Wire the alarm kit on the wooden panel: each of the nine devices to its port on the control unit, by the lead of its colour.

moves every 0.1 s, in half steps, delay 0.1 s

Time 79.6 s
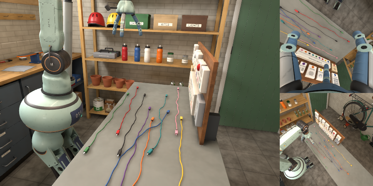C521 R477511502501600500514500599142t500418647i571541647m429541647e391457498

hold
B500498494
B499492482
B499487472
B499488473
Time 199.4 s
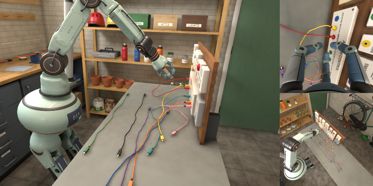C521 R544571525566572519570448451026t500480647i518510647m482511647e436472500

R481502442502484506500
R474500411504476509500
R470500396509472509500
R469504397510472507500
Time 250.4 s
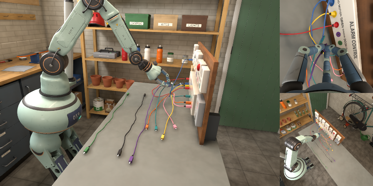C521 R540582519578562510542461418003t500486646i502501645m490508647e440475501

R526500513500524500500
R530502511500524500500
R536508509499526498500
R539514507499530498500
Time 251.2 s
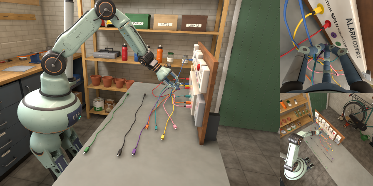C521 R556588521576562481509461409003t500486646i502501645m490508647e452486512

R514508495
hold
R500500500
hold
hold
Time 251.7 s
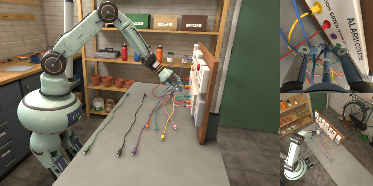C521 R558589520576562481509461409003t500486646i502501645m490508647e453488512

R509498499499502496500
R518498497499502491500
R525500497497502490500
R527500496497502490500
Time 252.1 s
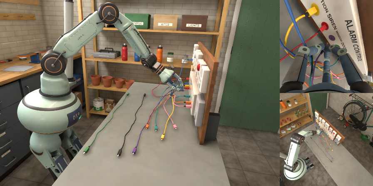C521 R561588520579558479506459409003t500486646i502501645m490508647e455490512

R524500495497502490500
R517500496498500494500
R512500496
R510498497
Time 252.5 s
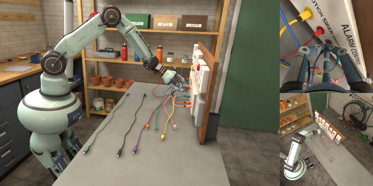C521 R565588519581554478503458409003t500486646i502501645m490508647e457493512

R509500499
R506500498
hold
hold
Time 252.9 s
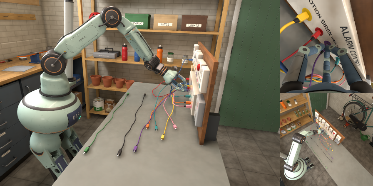C521 R566588518582554478503458409003t500486646i502501645m490507647e458493512

R504502499t500508496i493496495m510493494
Rt500509496i492496495m511492493
R502502499
hold
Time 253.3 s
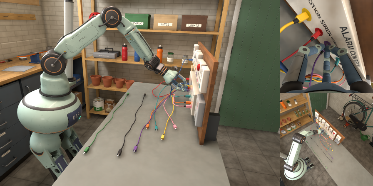C521 R567588518582554478503458409002t500487646i502501645m490507647e458493512

hold
R506504498
R509506496
R512506496
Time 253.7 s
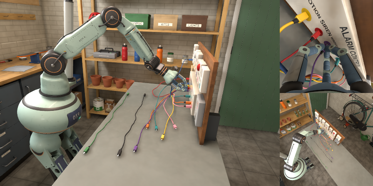C521 R567588518582554478503458409002t500487646i501500644m490507647e458494512

R512506496
R510506497
hold
hold
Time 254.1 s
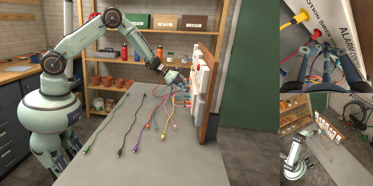C521 R568588518582553478503458409001t500488646i499498643m493508645e459494512

R503506498500500500500
hold
hold
R506506498
R508508497
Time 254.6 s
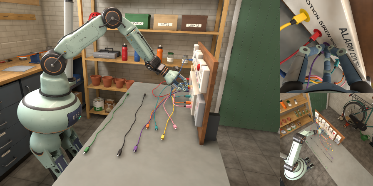C521 R568588518582553478503458409001t500488646i499498642m493508645e459494512

R508508497t500506497
R509508496t500505498i497499499m506493496
Rt500503498i499501500m504494497
hold
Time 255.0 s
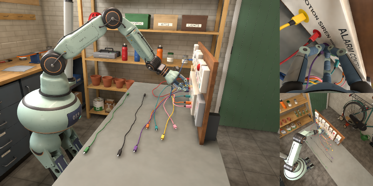C521 R569588518582553478503458409001t500488646i499498643m493508645e459495512

hold
R506508498t500504499i498501500
R508508497
R508510497
R508510497
R508510497
hold
R508510497
hold
R507510495500500500500
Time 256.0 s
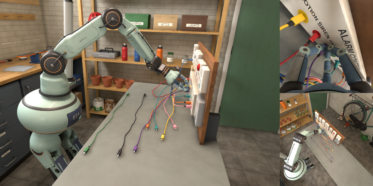C521 R569588518582553478503458409000t500488646i500498643m493508645e459495512

R502512496498500494500t500501499i502503501m501496499
R499512498495500486500t500497500i510508503m495499500
R490514500493498480500t500494501i515511503m492501501
R482514503493496473500t500494501i514510503m491501501
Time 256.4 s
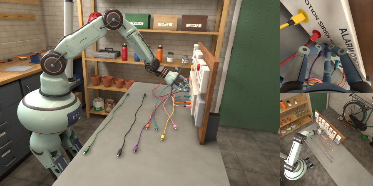C521 R569589518587545477499455411008t500485646i507503645m491509645e460497513

R475510506494496470500t500495501m491500502
R471510508494496470500t500498500m496500501
R474512509492498471500
R480510507492498471500t500501500m501500500
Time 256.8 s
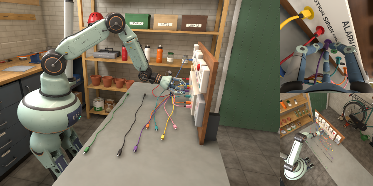C521 R563591519595524478491452413021t500481647i516509646m483509647e463502516

R488506504494498482500
hold
hold
hold
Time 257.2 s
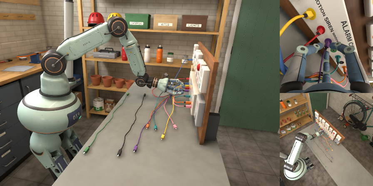C521 R562591519596516478488451414020t500482647i516509646m484509647e465505517

R500502500
hold
hold
hold
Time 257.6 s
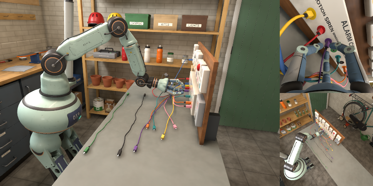C521 R562591519596516478488451414020t500482647i516509646m484509647e465505517

hold
hold
R499504498t500505500i496498500m504497500
R498506497
R498506497t500505500i496498500m504497500
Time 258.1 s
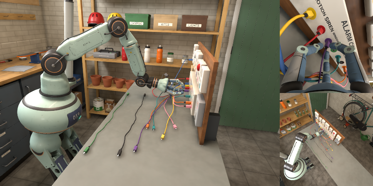C521 R562592519596516478488451414017t500484647i514508647m486508647e465506517

R498504497t500505500i496498500m505497500
Rt500505500i496498500m505497500
Rt500505500i496498500m505497500
Rt500505500i496497500m505497500
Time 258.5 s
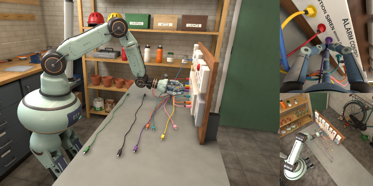C521 R562592519596516478488451414005t500490647i510506647m491505647e465506517

Ri500499500m505497500
Rt500506497i493495496m507496496
Rt500517490i479488486m520488485
Rt500526483i469482475m530482473
Rt500527481i467481472m533481470
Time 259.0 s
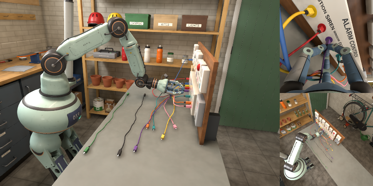C521 R561592519596516478488451414000t500493647i509505647m494504647e465506517

Rt500522486i473484479m527484478
R504502502t500519488i476486482m524486481
R507504503
R510504500t500520487i474485480m526485479
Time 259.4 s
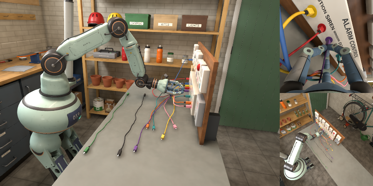C521 R561593519596516478488451414000t500494646i508505647m494504647e465506517

R513502498t500523485i471483477m529483476
R515500497t500525483i469482474m531482472
R519500496t500526482i468481472m532481470
R524500495
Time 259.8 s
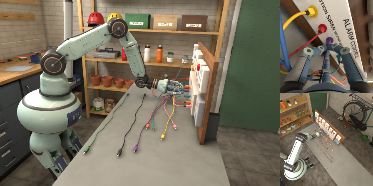C521 R562593519596516478488451414000t500494646i508505647m494504647e465507517

R525502494m532481471
hold
hold
hold
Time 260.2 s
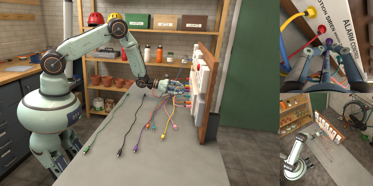C521 R563593519596515478488450414000t500494646i508505646m494504647e466507517

R514502495t500522485i471483476m529483475
R509502496t500508493i485491489m514492488
R506502498t500492499i503501498m495502498
R500502500t500486500i509505500m488507500
R494500502t500485501i511506501m487508501
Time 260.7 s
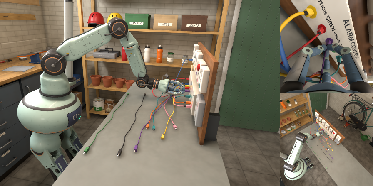C521 R563593519596515478488451414003t500490645i509506645m493504645e466507517

R488494504t500487502i510506502m487508502
R482482506t500492501i504502501m491506501
R477474506m494504500
R470462506t500499500i499499500
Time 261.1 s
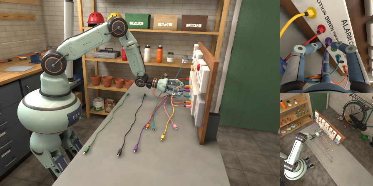C521 R560590520596516478488451414031t500475647i519511647m479512647e463503517

R461452508500498500500t500501500m501499500
R446444511496482505500t500502500m504497500
R436448513494466512500t500504500m505497500
R429464514493454515500t500504500
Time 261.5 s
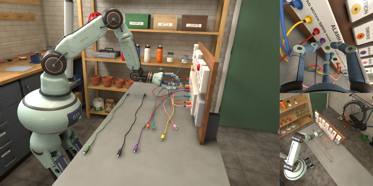C521 R550580522597518487498449414030t500476647i518510647m479512647e453488513

R426484516492448516500
R427500518490444517500
R433506516488444518500
R434510515489442520500
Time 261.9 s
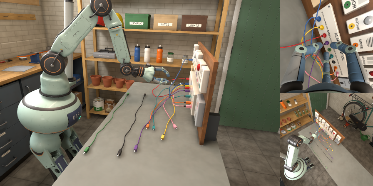C521 R534577527593529522535445425026t500479647i518510647m482511646e444478502

R437514515491442519500
R439520514491444519500
R442524514489444520500
R444528515488442518500
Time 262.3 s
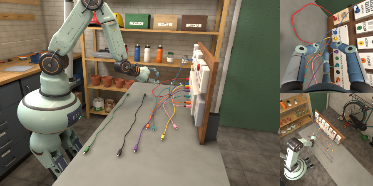C521 R520581531572544554569446451025t500479647i518510647m482510646e440474494

R444534515490442517500
R448548513491444519500
R458558510489446520500
R476562505490454517500
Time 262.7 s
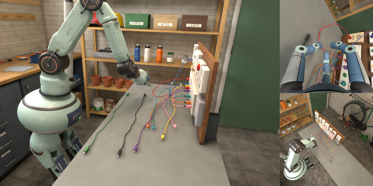C521 R507590535539556573588454488025t500479647i518510647m482510646e445479490

R491558501494464512500
R498546501497480507500
R500536500498492504500
R500518500498496501500
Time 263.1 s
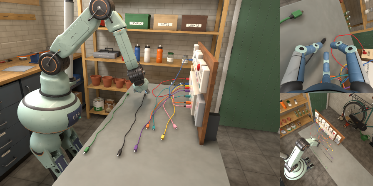C521 R504601535518561577591461510025t500479647i518510647m482510646e454487489

hold
hold
hold
hold
R500502507
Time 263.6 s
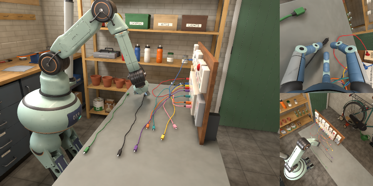C521 R504603535517562577591461511025t500479647i518510647m482510646e454487489

R503504515
R508504521500498500500
R509506526
R508512529500496500500
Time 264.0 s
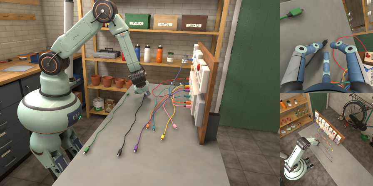C521 R506604540516562577591461512025t500479647i518510647m482510646e455489491

R510516527500496497500
R507518520500496497500
R504520512500496500500
R501518504
